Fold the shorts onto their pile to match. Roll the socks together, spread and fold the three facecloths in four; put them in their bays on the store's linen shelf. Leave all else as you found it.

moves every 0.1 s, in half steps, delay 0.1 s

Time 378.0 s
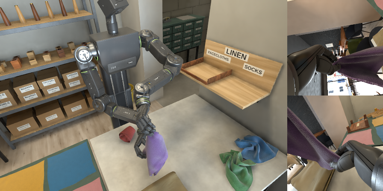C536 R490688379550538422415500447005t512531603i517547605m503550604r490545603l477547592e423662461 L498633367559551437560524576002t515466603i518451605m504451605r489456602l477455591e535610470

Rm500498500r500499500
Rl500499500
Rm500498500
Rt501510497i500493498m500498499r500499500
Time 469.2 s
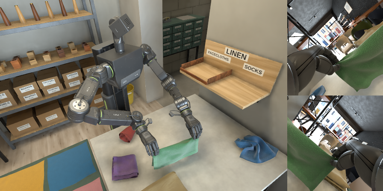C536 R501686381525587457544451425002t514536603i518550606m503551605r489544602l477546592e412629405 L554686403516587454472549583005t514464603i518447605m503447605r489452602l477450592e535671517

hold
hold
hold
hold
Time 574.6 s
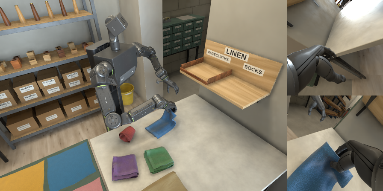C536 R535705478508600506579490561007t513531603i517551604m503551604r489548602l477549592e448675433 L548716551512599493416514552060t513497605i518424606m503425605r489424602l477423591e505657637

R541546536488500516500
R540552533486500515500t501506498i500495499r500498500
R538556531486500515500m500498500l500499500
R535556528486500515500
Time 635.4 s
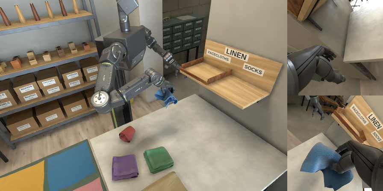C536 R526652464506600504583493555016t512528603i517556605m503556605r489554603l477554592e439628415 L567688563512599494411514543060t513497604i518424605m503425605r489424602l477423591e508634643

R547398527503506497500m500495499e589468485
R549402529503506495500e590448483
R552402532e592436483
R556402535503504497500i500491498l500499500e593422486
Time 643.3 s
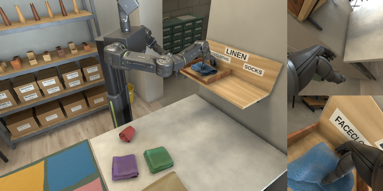C536 R601641514501600501588498547080t513489603i518587605m504587605r489587602l476586587e520605457 L567688563512599494411514543060t513497604i518424605m503425605r489424602l477423591e508634643

Rt500504501
Rt500505501
Rt500507502
Rt501507502
Rt501505501
R496494499t500506501i500498500m500498500r500498500l500499501
R494486499502500498500t500505501
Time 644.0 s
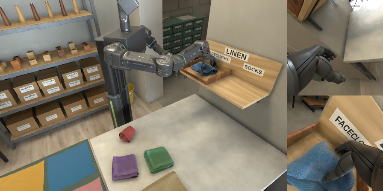C536 R601641514501600501588498547080t513494604i518586605m504586605r489587602l476586587e520605457 L567688563512599494411514543060t513497604i518424605m503425605r489424602l477423591e508634643

R491478496503500497500i500496500m500495500r500496500l500498501
R487474495503500495500t500507501i500499500m500499500r500494500l500495502
R481474492504500491500t500511501i500497501m500499500
R475480491505500489500t500503500i500496500m500496500l500498501
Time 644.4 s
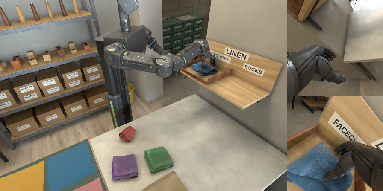C536 R600638513503600502588496547071t513499605i518583605m504583605r489582602l477580590e519604456 L567688563512599494411514543060t513497604i518424605m503425605r489424602l477423591e508634643

R470486485506500489500t500502500m500495500r500496500l500498501
R465492484506500489500m500495500r500496500
R461494481507500487500t500503500i500497500m500495500r500496500l500495501
R457496480507500487500i500496500m500495500r500495500
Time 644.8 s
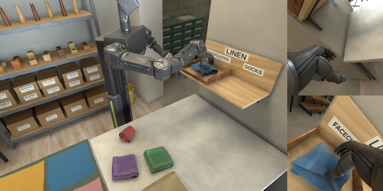C536 R595636511510599506588488547061t513503605i518578605m504577605r489577602l477576591e515606447 L567688563512599494411514543060t513497604i518424605m503425605r489424602l477423591e508634643

R456496478507500487500i500496500m500495500r500495500l500495500
R455498480506498489500t500503500i500496500m500495500r500495500
R459502481506500489500i500496500m500495500r500495500l500497500
R463508482506500489500t500503500i500496500m500495500
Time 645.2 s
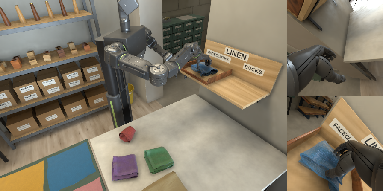C536 R590635508516598509586481547053t513506605i518573606m504572605r489571602l477571591e511609441 L567688563512599494411514543060t513497604i518424605m503425605r489424602l477423591e508634643

R470516485506500491500i500496500
R479524491t500503500i500496500
R488528497t500501500i500499500r500497500l500498500
R494526499t500509499i500496499m500497499r500494500l500495500
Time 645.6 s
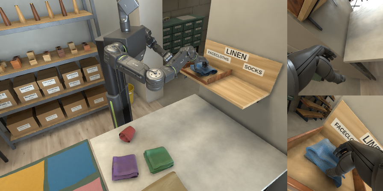C536 R585639506521597512585476546046t513510605i517568606m504568605r489568602l477569592e506613436 L567688563512599494411514543060t513497604i518424605m503425605r489424602l477423591e508634643

R496520499t501516498i500492499m500494499l500495500
Rt501517497i500490499m500493499r500495500l500495500
Rt500509499m500493500r500494500l500494500
R498506498t500502500r500493500l500494500
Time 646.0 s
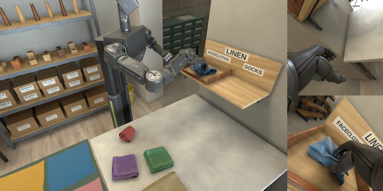C536 R585641507521597512585475546025t514524603i517561605m504562604r489562602l477563592e505614436 L567688563512599494411514543060t513497604i518424605m503425605r489424602l477423591e508634643

Rt499498500i500497500m500496500r500494500l500494500
Rt499498500m500496500r500494500l500496500
Rt499498500l500497500
R498504498t500498501m500498501
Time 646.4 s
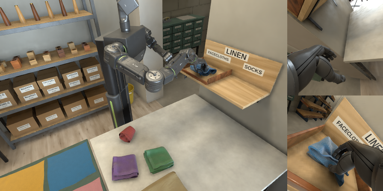C536 R585641507522597512585475546026t513521604i517560605m504559604r489556603l477556592e505615436 L567688563512599494411514543060t513497604i518424605m503425605r489424602l477423591e508634643

R498500498t500497501i500501501m500501501r500501500l500503501
R500496500499500504500t500496501i500502501m500503501r500505499l500506500
R500492500t499491500i500508500m500509500r500510499l500513500
R502490500497500505500t499498500i500502500m499503500r500505499l500506499
R500490500t500494500i500507500m499508500r500509500l500507500
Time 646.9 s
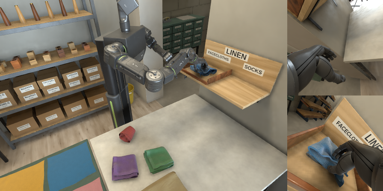C536 R585640507521597512585476546033t513516605i517562605m504562605r489561602l477563592e506614436 L567688563512599494411514543060t513497604i518424605m503425605r489424602l477423591e508634643

R500492500497500505500t500498500i500503500m499503500r500503500l500502500
R498496500t500493500i501510500m500509500r500507500l500507500
R498502500t500492500i501512499m500511500r500508500l501506500e504490501
R496506499i501511499m500511500r500507500e502496500
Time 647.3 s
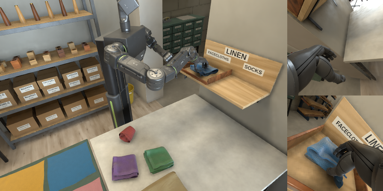C536 R586639507518598510586479547045t513511605i517569605m503569605r489568602l477570592e507612437 L567688563512599494411514543060t513497604i518424605m503425605r489424602l477423591e508634643

R496510499i500503500m500503500
R496510499t500498500i500498501m500498500l500502499
R498512500i500496501m500496500
R498510500
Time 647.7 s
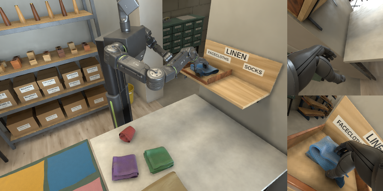C536 R586641507518598510586480547060t512504605i518577605m503577605r489575602l478575592e507612437 L567688563512599494411514543060t513497604i518424605m503425605r489424602l477423591e508634643

hold
R496504499
Rl499503499
Ri499499500
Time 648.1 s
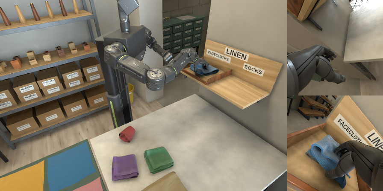C536 R586642507518598510586479547059t512504605i518575606m503575605r489575602l478574592e507613437 L567688563512599494411514543060t513497604i518424605m503425605r489424602l477423591e508634643

Rm501499500
hold
Ri500499499
hold
hold
R497500497i500499500
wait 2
Ri500499501
R496492499
R496480499498500502500m499499501
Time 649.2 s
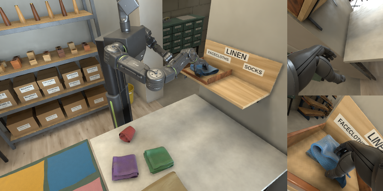C536 R586642507518598510586480547058t513504605i518574605m504575605r489575602l477575592e507613437 L567688563512599494411514543060t513497604i518424605m503425605r489424602l477423591e508634643

R496464499497500503500
R498450500497500505500m500499500
R496442499t500503500r500496500l500497500
R493438496t500508500i500497500m500498499r500494500l500496500
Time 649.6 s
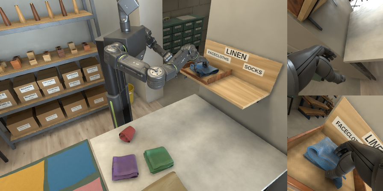C536 R586637506516598509586482547057t513504605i517574606m503574606r489575602l477575592e508610437 L567688563512599494411514543060t513497604i518424605m503425605r489424602l477423591e508634643

R486438491t500501500i500499500m500499500r500499500l499500500
R479438483l499503499
R478444481t500497500
R477454483
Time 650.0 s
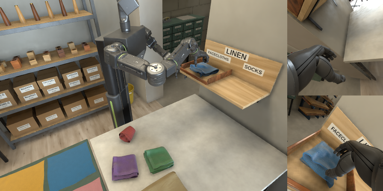C536 R584627505515598508587483547053t513507605i517572606m503573605r489573602l477571593e508605436 L567688563512599494411514543060t513497604i518424605m503425605r489424602l477423591e508634643

R483468486
hold
hold
hold
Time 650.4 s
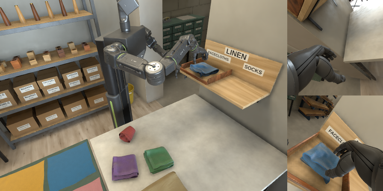C536 R582622503515598508587483547054t513506605i517572606m503573605r489573602l477571593e507602434 L567688563512599494411514543060t513497604i518424605m503425605r489424602l477423591e508634643

hold
R480498481t500501500r500499500
R461496465500502500500t500505500i500499500m500499500e467496464
R435496441t500501500e445496445
R420494425500504500500t500504500m500498500r500498500l499502499
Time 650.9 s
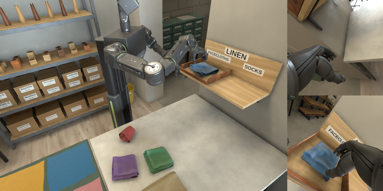C536 R580622501515598508587483547052t513507605i517572606m503573605r489573602l477571593e505602432 L567688563512599494411514543060t513497604i518424605m503425605r489424602l477423591e508634643

R412496417t500509499i500495499m500496499
R410498415498504500500t500501500i500501500m500499500r500498500l499501499
R412498415t500498500i500499500m500499500l500501499
R416502416l500502499
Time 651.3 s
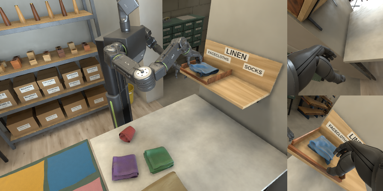C536 R567621489516598508588482545043t513514604i517569605m503569605r489571602l477570593e492602421 L567688563512599494411514543060t513497604i518424605m503425605r489424602l477423591e508634643

R420506417500502500500
R424516418l499503499
R427530421500504500500l499503499
R429542421l499503499
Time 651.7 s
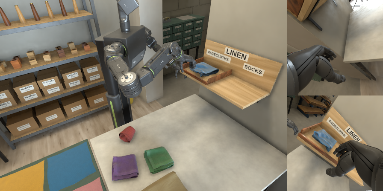C536 R553623474517598507588482544047t513510605i517570605m503570605r490570602l478568593e470604411 L567688563512599494411514543060t513497604i518424605m503425605r489424602l477423591e508634643

R433556422500504500500l499503499
R435566422r500499500l499503498
R437578425500502500500
R437584425500502500500
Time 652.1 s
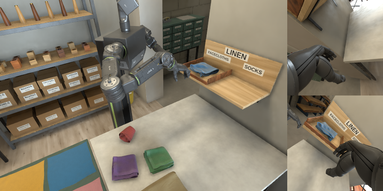C536 R543632461517598507589481542047t513510605i517570605m503570605r490570602l478568593e451605408 L567688563512599494411514543060t513497604i518424605m503425605r489424602l477423591e508634643

R439590425500502498500
R439592425500502498500t500501500l499504498
R441594426500504498500t500501500i500499500m500499500l499503499
R441592426t500501500
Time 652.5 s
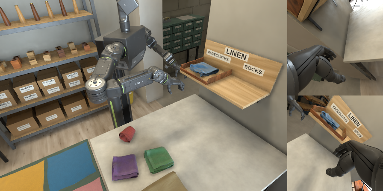C536 R535644451518598508589480541047t513510605i517570605m503570605r490569602l478569593e438604408 L567688563512599494411514543060t513497604i518424605m503425605r489424602l477423591e508634643

R441590426t500499500
R441586424500502500500t500499500
R439582423500504500500
R438576421500504498500
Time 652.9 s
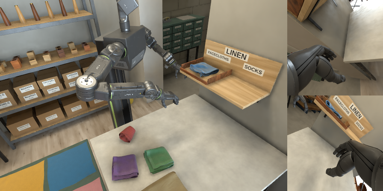C536 R525661437519598508589479540046t513510605i517569605m503569605r490569602l477569593e426601411 L567688563512599494411514543060t513497604i518424605m503425605r489424602l477423591e508634643

R434572418
R433568414498504498500
R433568414
R433566412498504498500
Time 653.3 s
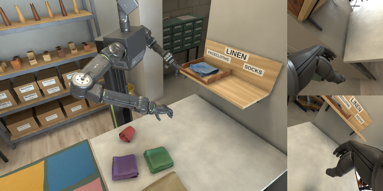C536 R516671426520598509590478538046t513510605i517569605m503569605r490569602l477569593e422599412 L567688563512599494411514543060t513497604i518424605m503425605r489424602l477423591e508634643

R435568414
R438564419500502498500
R452552438
R468536458
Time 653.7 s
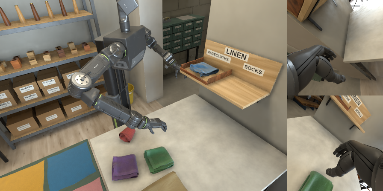C536 R505683410521597509590477536046t513510605i517569605m503569605r490569602l477569593e421600412 L567688563512599494411514543060t513497604i518424605m503425605r489424602l477423591e508634643

R483522476498502500500
R487516483
R487516485e502510502
R487516485e493520505 Le500500502
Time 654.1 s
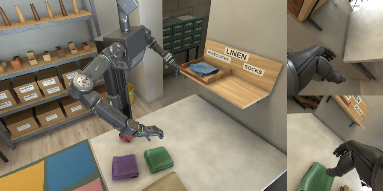C536 R501688405521597508591477536046t513510605i517569605m503569605r490569602l477569593e422601412 L567688563512599494411514543060t513497604i518424605m503425605r489424602l477423591e508634643

R485516486e490522506
R485516484500502498500
R483516482
R477532473
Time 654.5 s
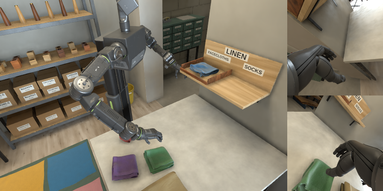C536 R499690403521597508591477535046t513510605i517569605m503569605r490569602l477569593e420605413 L567688563512599494411514543060t513497604i518424605m503425605r489424602l477423591e508634643

R470552459500502498500e497560514
R464574449e499590522
R464588449e503612533
R470586459498502500500e511606533
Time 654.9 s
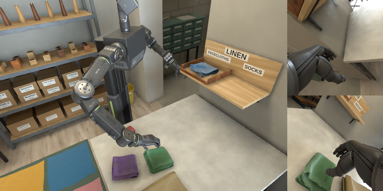C536 R495699396523597509591476535046t513510605i517569605m503569605r490569602l477569593e420617416 L567688563512599494411514543060t513497604i518424605m503425605r489424602l477423591e508634643

R477574473e516590530
R487550487e514558521
Re508532512
hold
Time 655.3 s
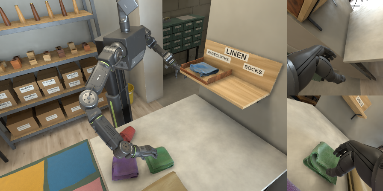C536 R492710392523597508591475534046t513509605i517569605m503569605r490569602l477569593e422627419 L567687563512599494411514543060t513497604i518424605m503425605r489424602l477423591e508634643

hold
hold
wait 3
R502498502
hold
